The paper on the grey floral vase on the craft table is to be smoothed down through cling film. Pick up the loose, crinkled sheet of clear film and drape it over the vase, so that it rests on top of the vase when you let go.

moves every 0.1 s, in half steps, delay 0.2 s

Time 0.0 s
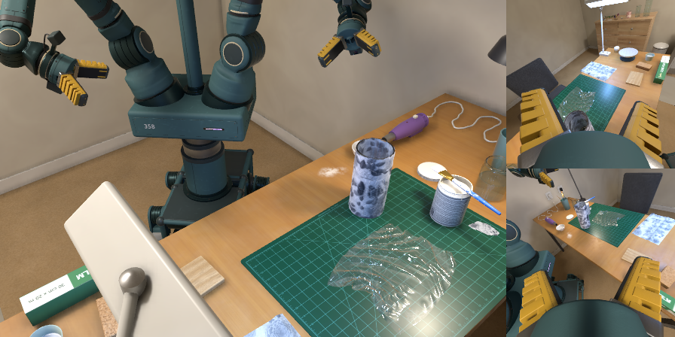C537 R408607475587548491488504401087e366544553 L555604493478535409411532533087e507536571

hold
L503502483503498502497
L509508455507492504492
L514514425511486509500
L519522405516480513489
L519526396517474514500
L519530396518470517495
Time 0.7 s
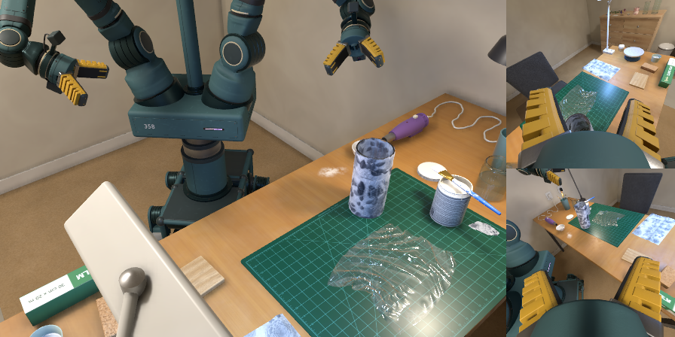C537 R408607475587548491488504401087e366544554 L556606485482538409409528530080e510536568

L516534406516468516500
L514536416516466516494
L513538423515466515500
L512540429515466515495
L511542435515464515500
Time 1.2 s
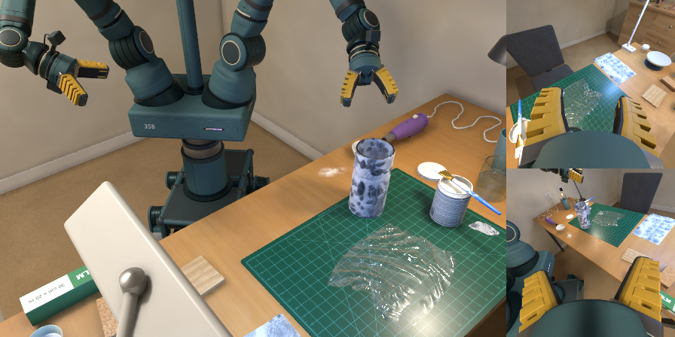C537 R408607475587548491488504401087e366544554 L561614460497550414401511509067e522540558

L510542441513464514495
L508538452511470513500
L507530467509478509500
L505520478506482506500
L504520481504484505500e498508471
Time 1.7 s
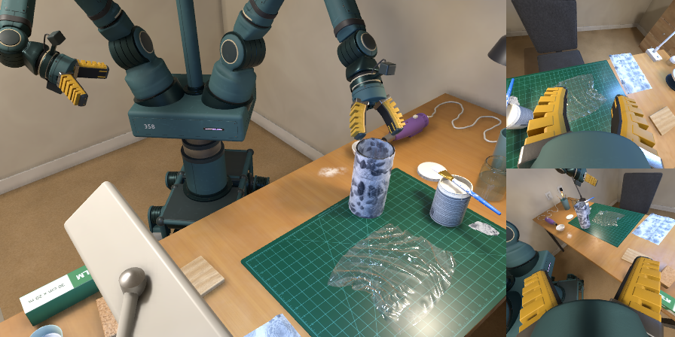C537 R408607475587548491488504401087e366544554 L564625443514561422402498481060e531547546

L502520480504484505495e483504461
L501522478506484506500e475502454
L504522480506484506500e472502452
L505522482506482506500e469506453
L504524481506482506495e470510456
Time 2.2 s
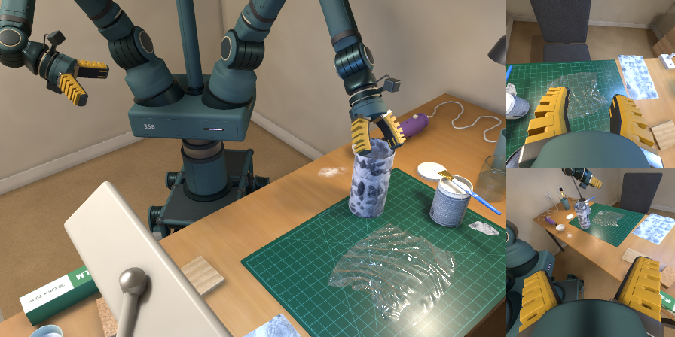C537 R408607474587548491488504401087e366544554 L565631437523567429407494465056e530549537

L502532476508478507500
L505544471510470508495
L506554469510464506500
L501558469510462506495
L501558473510462506500
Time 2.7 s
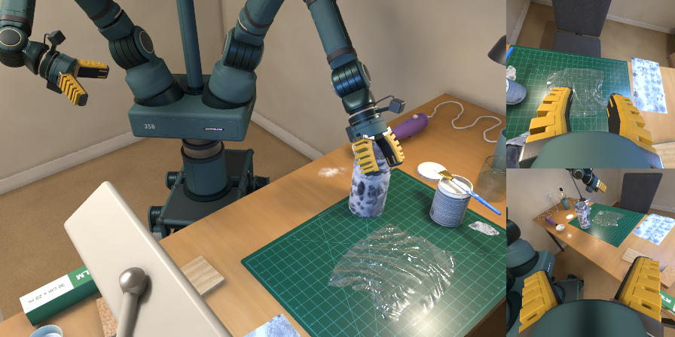C537 R408607475587548491488504401087e366544554 L566640431533573440417491445049e522552523

L503558479510462506495
L502560480510464503500
L499564481510462503495
L498562483510462503500
L500562488509462500500e485558448
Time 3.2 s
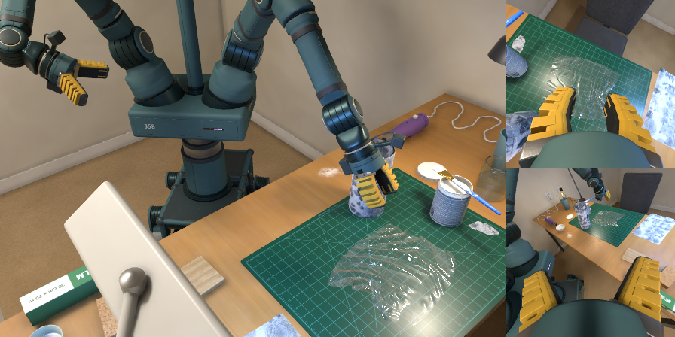C537 R408607475587548491488504401087e366544554 L566656425546579460440494420040e512563503

L499554493507470499500
L500542496504478500500
L499522497503486499500
hold
hold
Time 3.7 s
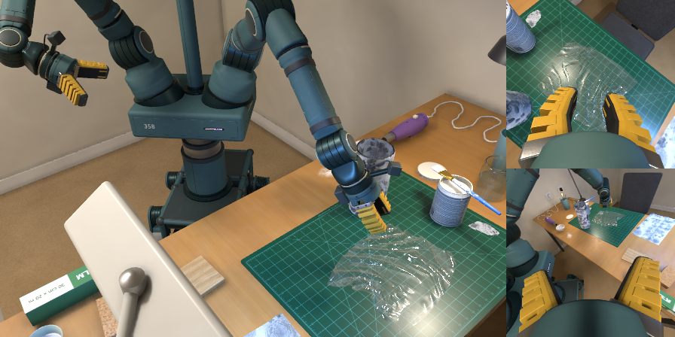C537 R408607474587548491488504401087e366544553 L566669422553582478463499407039e509576491

L500500500
hold
L506518497
L518540492e523532488
L530562487
L536574485
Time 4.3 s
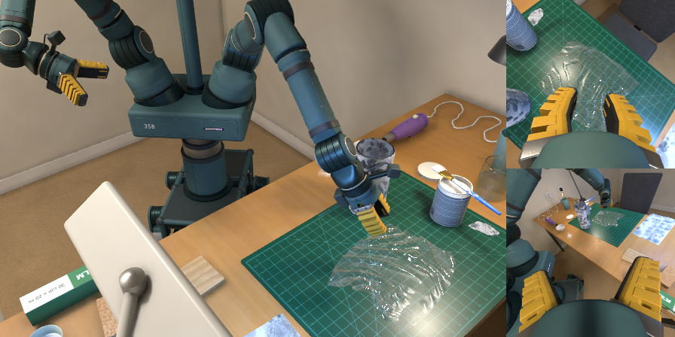C537 R408607475587548491488504401087e366544553 L566671422554582480465500406039e508579490

L534578484
L534576484
L533572486
L526558490
L516546493
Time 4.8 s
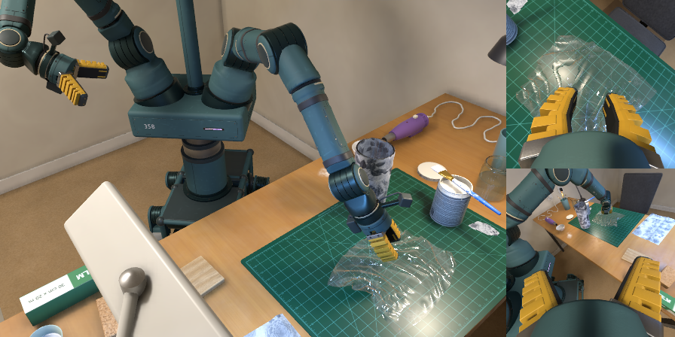C537 R408607475587548491488504401087e366544554 L575689418554582480466500406039e516595484

L509536496
L504530497
L503528499
L500520500
L500510500500500500496
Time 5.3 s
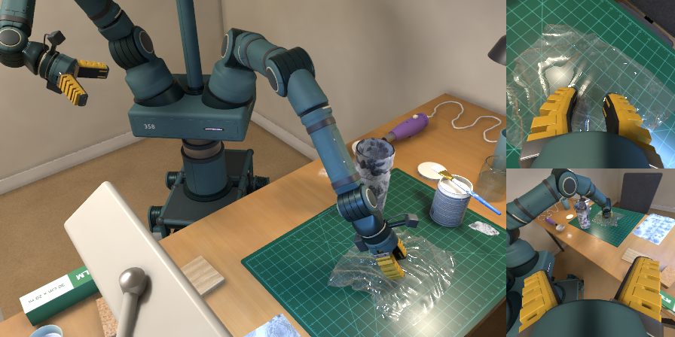C537 R408607475587548491488504401087e366544554 L579701416554582480466500406039e520607482

L500510500
L500510500502500501505
hold
hold
L500510500500500500509
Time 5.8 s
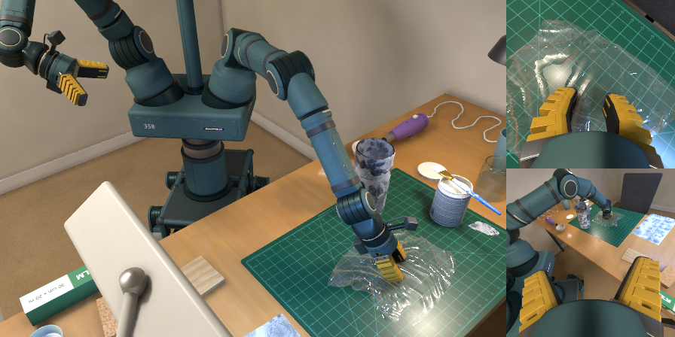C537 R408607475587548491488504401087e366544553 L579703416554582480465500406039e520609482

hold
hold
hold
L500510500500500500507
hold
hold
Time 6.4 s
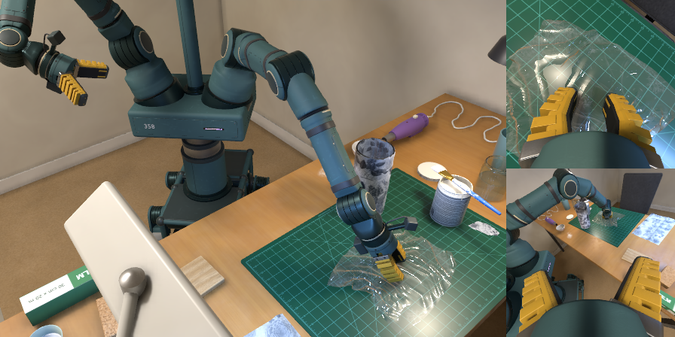C537 R408607475587548491488504401087e366544553 L579703416554582480466500406039e520609482

hold
hold
L500508500501500503490
hold
L500506500500500500490
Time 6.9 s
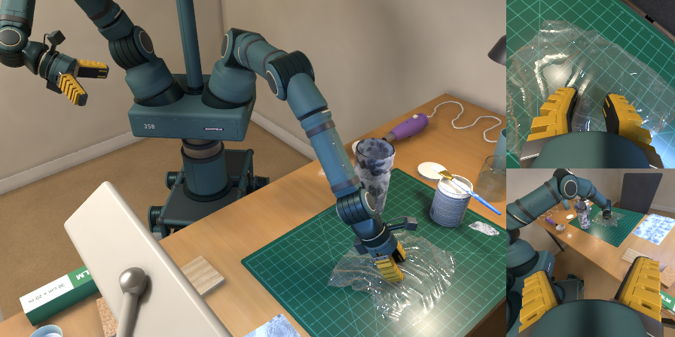C537 R408607475587548491488504401087e366544553 L579703416554581480465500406036e519609482

L500506500500500500490
L498504499500500500490
L500502500
hold
hold
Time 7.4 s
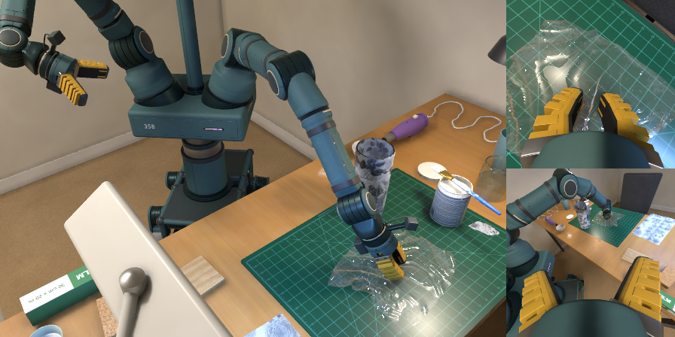C537 R408607475587548491488504401087e366544553 L579703416554582480466500406024e520609482

hold
L500502500500500500492
hold
L498502499500500500497
hold
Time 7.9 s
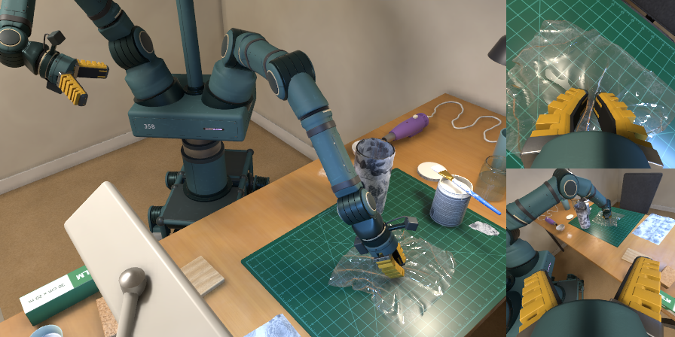C537 R408607475587548491488504401087e366544554 L579703416554582480466500406010e520609482

L500500500
L499482502
L500462500
L501442498
L500438500
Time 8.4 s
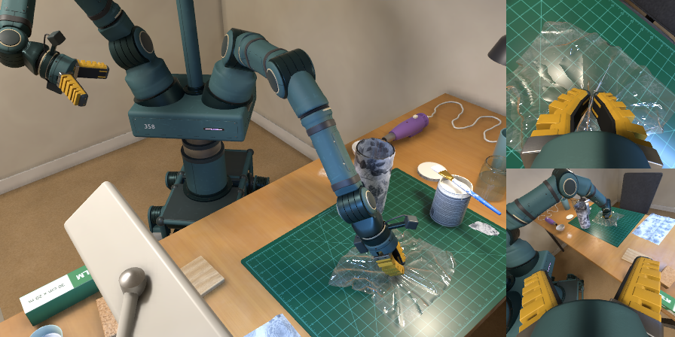C537 R408607474587548491488504401087e366544554 L579701416554582480466500406005e520608482

L500428500
L500422500502502501500e498444520
L500416500
L500416500
L502418501500500500500
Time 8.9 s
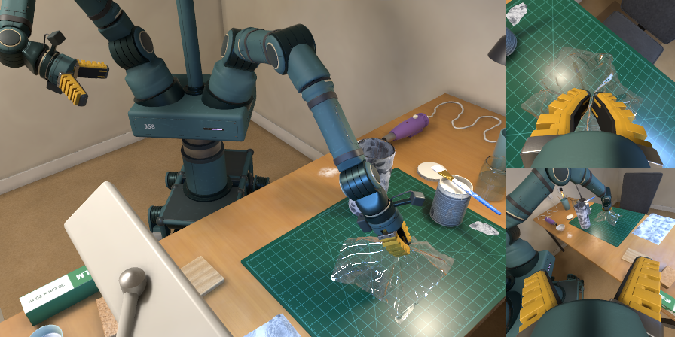C537 R408607475587548491488504401087e366544553 L579684416554582480465500406005e520594486

L501418498
L500418500
L500418500
L500416500500502500500
L498418499
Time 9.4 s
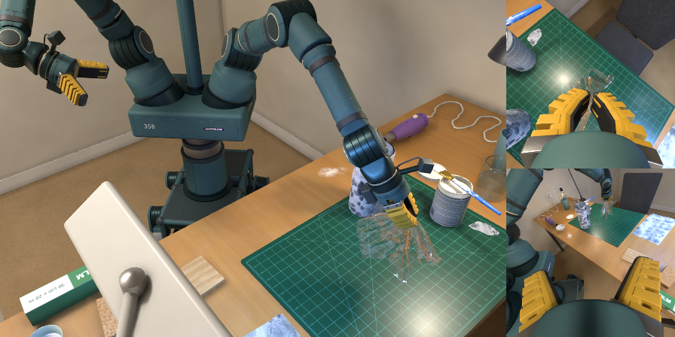C537 R408607475587548491488504401087e366544553 L579660416554582480464500407005e521581493

L496420503
L492420507
L479422518
L464426528e478444540
L449438538500502500500e472440546
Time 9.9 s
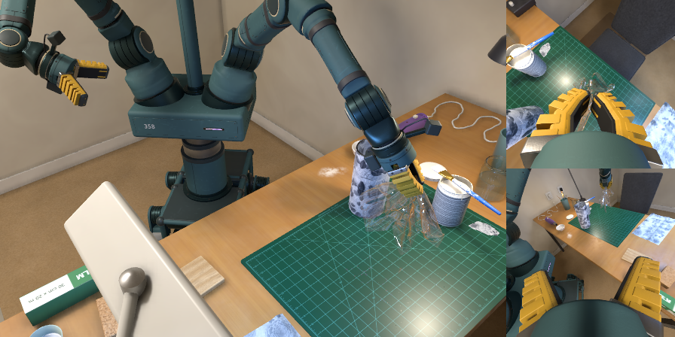C537 R408607474587548491488504401087e366544553 L578639417553582479464500407005e521571500

L439448544
L433458550
L435466551
L445476541
L461482529502500501500
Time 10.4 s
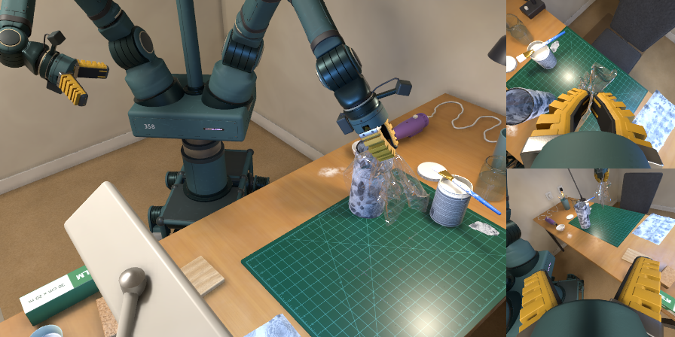C537 R408607475587548492488504401087e366544553 L565625427553582478462499407005e515555513

L481492514
L493498505
hold
hold
hold
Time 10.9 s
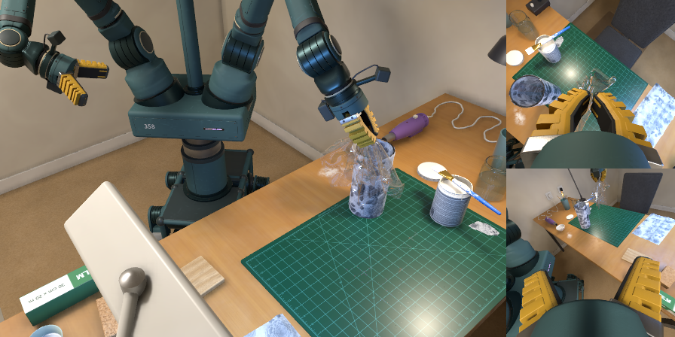C537 R408607475587548491488504401087e366544553 L556621434553582478462500407005e513550521

hold
hold
hold
hold
hold
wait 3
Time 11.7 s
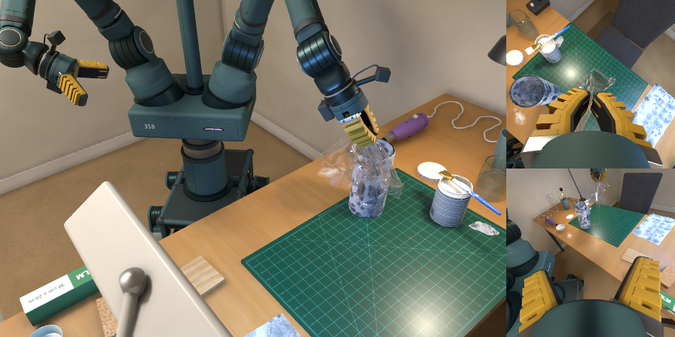C537 R408607475587548491488504401087e366544554 L556621434553582478462500407005e513550521

hold
hold
hold
hold
hold
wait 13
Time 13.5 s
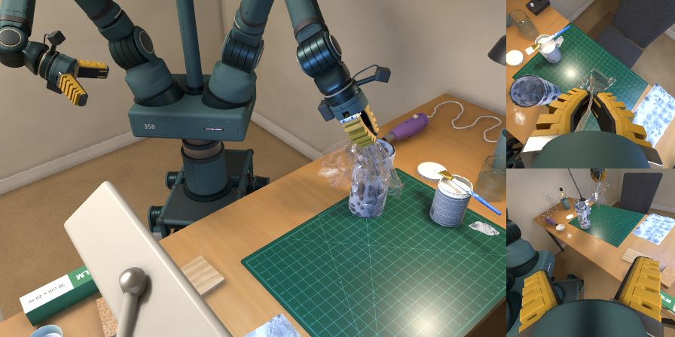C537 R408607475587548491488504401087e366544554 L556621434553582478462500407005e513550521

hold
hold
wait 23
L514504524
L530508549
L543510574
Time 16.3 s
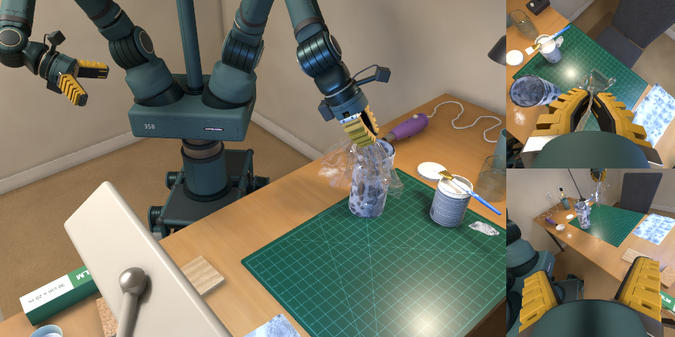C537 R408607475587548491488504401087e366544554 L556621434553582478462500407005e513550521

L548510586
L547510588
L544512586
L538512583
L535514581
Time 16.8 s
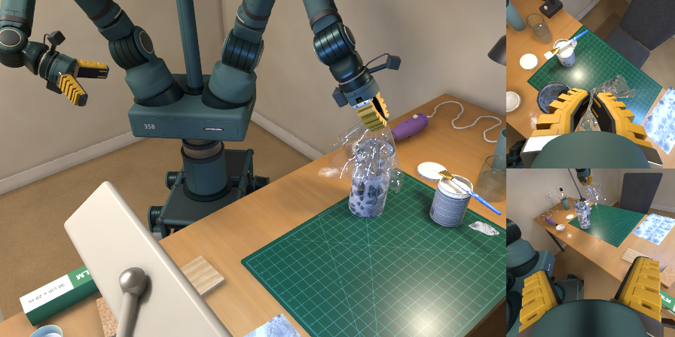C537 R408607475587548491488504401087e366544553 L567624454553582478462500407005e519545535

L532522575
L528530568
L523536554
L519540547
L514546540
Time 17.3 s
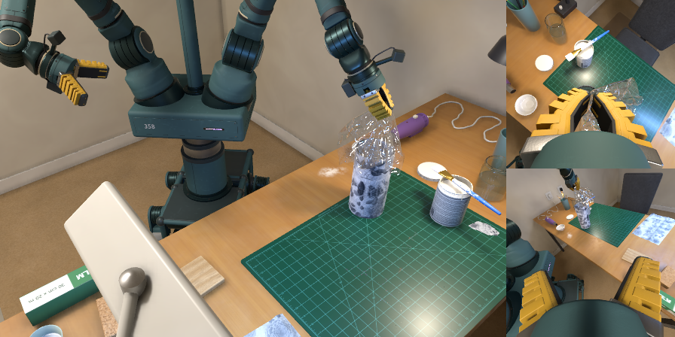C537 R408607475587548491488504401087e366544553 L575629474553582478462499407005e523542549

L515550538
L516552534
L514552533
L511546529
L509538525
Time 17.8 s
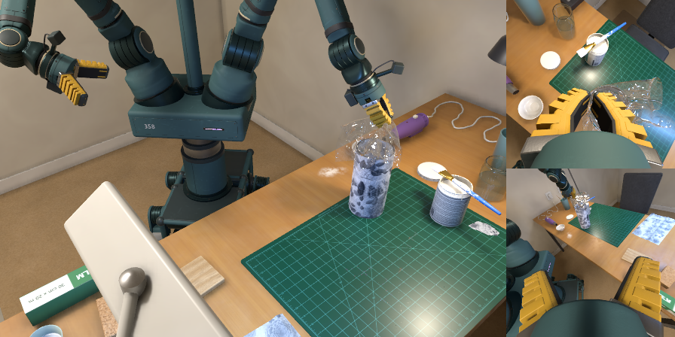C537 R408607475587548491488504401087e366544554 L580642484553582478462500407005e525543548

L505524516
hold
hold
hold
hold
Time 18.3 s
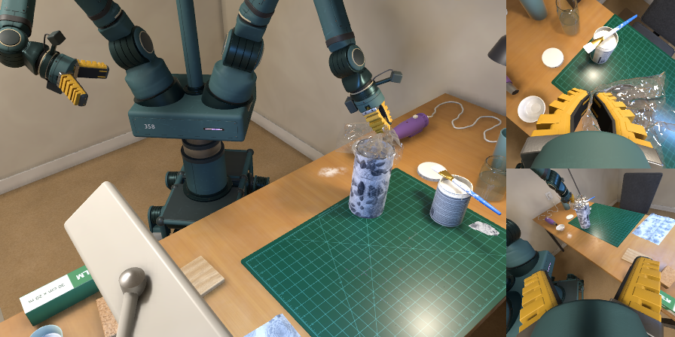C537 R408607475587548491488504401087e366544554 L581649488553582478462500407005e525544544

hold
hold
hold
hold
hold
